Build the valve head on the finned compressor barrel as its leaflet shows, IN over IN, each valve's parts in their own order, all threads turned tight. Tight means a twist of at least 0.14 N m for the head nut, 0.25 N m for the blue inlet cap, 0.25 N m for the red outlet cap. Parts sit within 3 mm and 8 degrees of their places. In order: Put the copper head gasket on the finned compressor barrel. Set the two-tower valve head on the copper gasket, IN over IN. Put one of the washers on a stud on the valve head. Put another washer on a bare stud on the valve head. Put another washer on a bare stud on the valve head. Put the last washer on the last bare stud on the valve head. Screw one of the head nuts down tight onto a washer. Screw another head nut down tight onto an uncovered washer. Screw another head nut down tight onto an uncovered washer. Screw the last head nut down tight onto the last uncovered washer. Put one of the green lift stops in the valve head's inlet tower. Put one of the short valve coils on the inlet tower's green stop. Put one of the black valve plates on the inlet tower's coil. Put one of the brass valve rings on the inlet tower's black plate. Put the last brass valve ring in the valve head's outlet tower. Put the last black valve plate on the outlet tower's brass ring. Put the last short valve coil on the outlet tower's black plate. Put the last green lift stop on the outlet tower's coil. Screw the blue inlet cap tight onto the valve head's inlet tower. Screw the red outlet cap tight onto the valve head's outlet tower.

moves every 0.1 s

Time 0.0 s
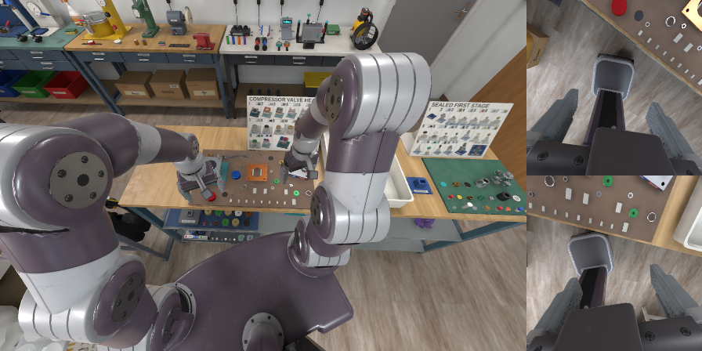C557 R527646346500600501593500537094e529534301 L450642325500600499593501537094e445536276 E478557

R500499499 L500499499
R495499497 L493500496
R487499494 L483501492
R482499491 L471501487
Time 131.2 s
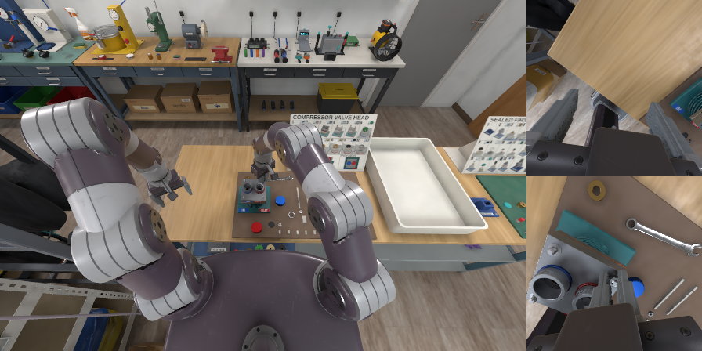C555 R497684374500600500576500564012e518578327 L415663339500600500588500548094e432547303 E500555

R501500498499551500500
R501499498499551500500
R501499498500552499500
R501499498500551499500
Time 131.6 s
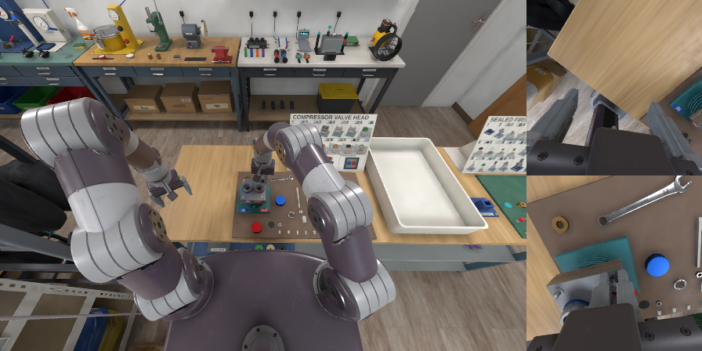C555 R497684373500600500598500482012e517578327 L415663339500600500588500548094e432547303 E500555

R501499498500551500500
R501499498500552500500
R501499498500548500500
R501499498500529500500
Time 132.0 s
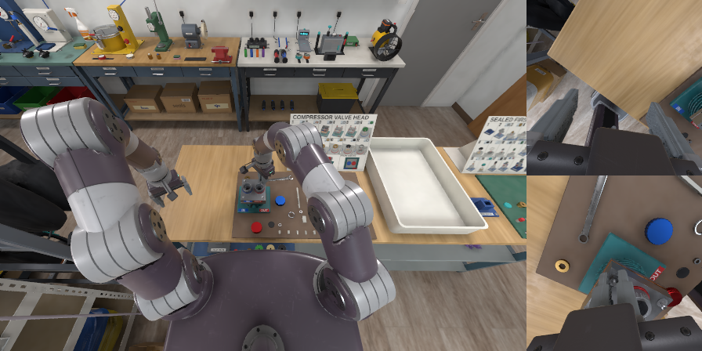C555 R497684373500600500561500421012e518578327 L415663338500600500588500548094e432547303 E500555

R501499498500510500500
hold
hold
R501499498500518500500
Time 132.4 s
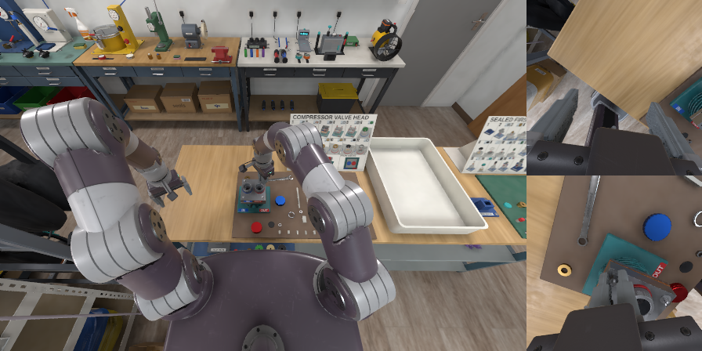C555 R497684373500600500554500416012e518578327 L415663338500600500588500548094e432547303 E500555

R501500498500536500500
R501499498500542500500
R501499498500542500500
R501500499500538500500
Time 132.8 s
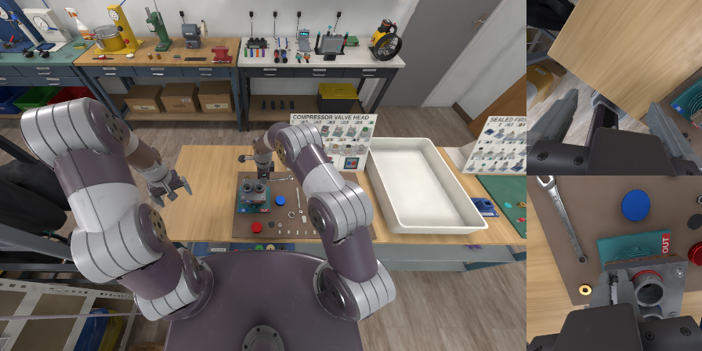C555 R497684373500600500496500400012e518578327 L415663339500600500588500548094e432547303 E500555

R501500499500532500500
R501500499500525500500
R501499499500519500500
R501499499500511500500
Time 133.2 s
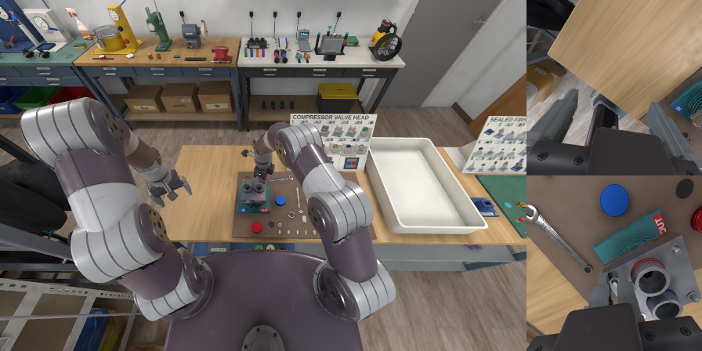C555 R497684374500600500463500407013e518578327 L415663339500600500588500548094e432547303 E500555

hold
hold
R501499499500501500510
R501499499500501500505
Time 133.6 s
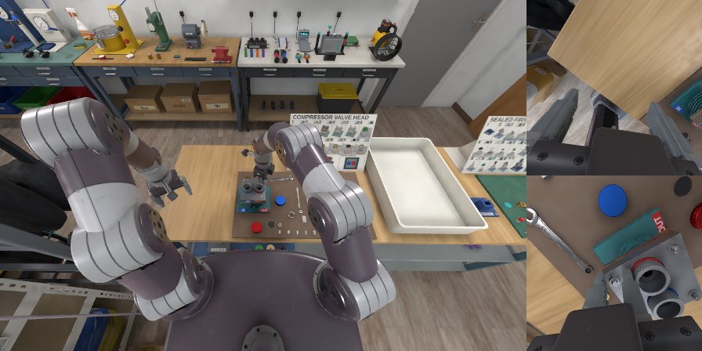C555 R497684374500600500462500408022e518578327 L415663339500600500588500548094e432547303 E500555

hold
R501496499
R501492499
R501486499
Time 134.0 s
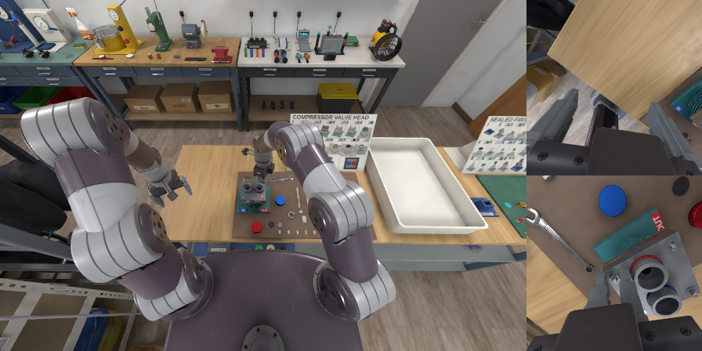C555 R497682374500600500462500408018e518577327 L415663339500600500588500548094e432547303 E500555

R501482498
R501487498
R501495499
hold
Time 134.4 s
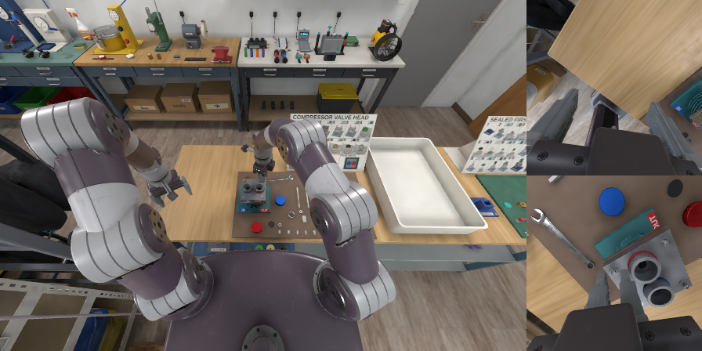C555 R497678374500600500462500408018e518574326 L415663339500600500588500548094e432547303 E500555

hold
R504492492500500500505
R508485482
R514492469
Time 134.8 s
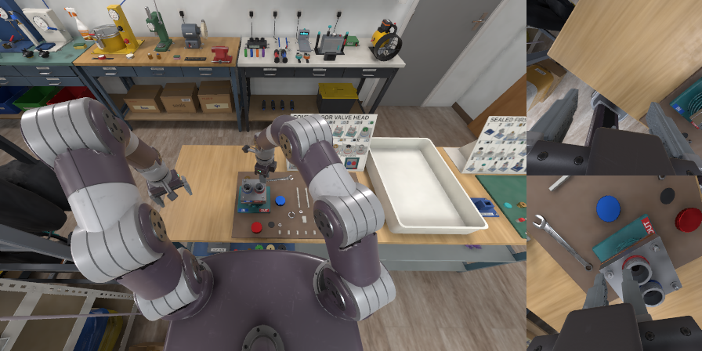C555 R499674368500600501462501408023e519570323 L415663338500600500588500548094e432547303 E500555

R519503459500498500500
R519509460500486500500
R517510466499472500500
R513509473499461500500
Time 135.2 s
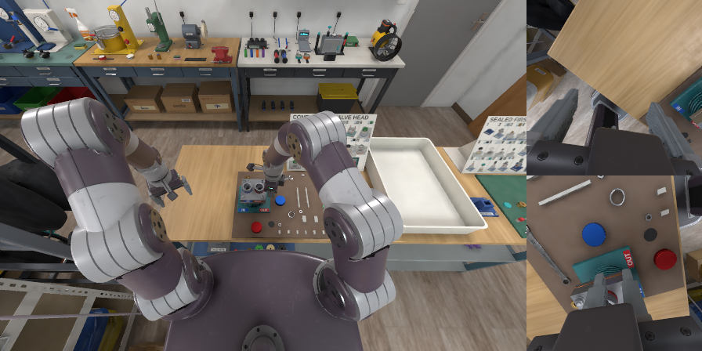C555 R506678353500600500490500400023e522563317 L415663339500600500588500548094e432547304 E500555

R510507479499455500500
R508506482500452500500
R508505483500452500500
R508505484499452500500
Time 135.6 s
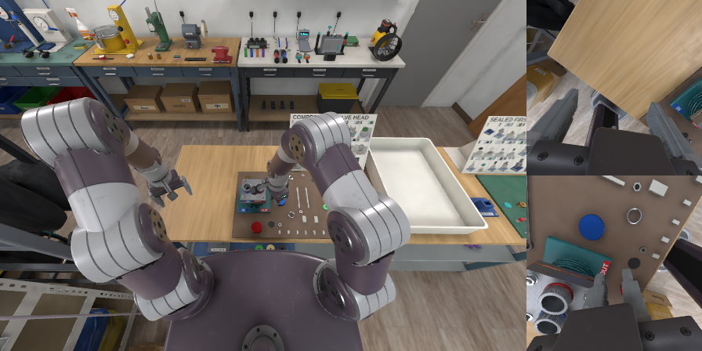C555 R510681345500600500559501420023e523562315 L415663339500600500588500548094e432547303 E500555

R507506485499452500500
R507506486500452500500
R507506486500452500500
R506508486499452500500
